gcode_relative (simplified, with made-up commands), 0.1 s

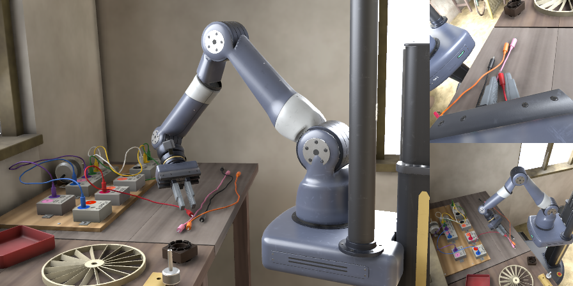R 402 76 28, -59 53 -61, 67 74 0, 18. Base. Camera -314 1203 458, 48 -86 -20, -88 -48 -4

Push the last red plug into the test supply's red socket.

G91 G1 X-1.1 Y0.3 Z-4.4
